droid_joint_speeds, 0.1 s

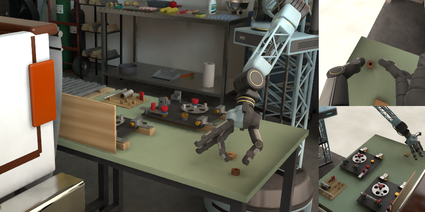R joints -52 80 -38 53 85 20 35, 930 639 58, 57 41 -71, 61 -79 4, 36, tips 0 -31 176, 30 125 157, 0 28 178, -30 125 157. Torso joints 571. Base. Camera 1964 1552 674, -59 -75 -32, -79 61 2

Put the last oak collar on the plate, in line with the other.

[0.00, 0.04, -0.04, -0.06, -0.05, 0.02, 0.09, 0.77, 0.000, 0.000, 0.000, 0.000, 0.000, 0.000, 0.000, 0.000, 0.000, 0.000, 0.000, 0.000, -0.001, 0.000, 0.000, 0.00]
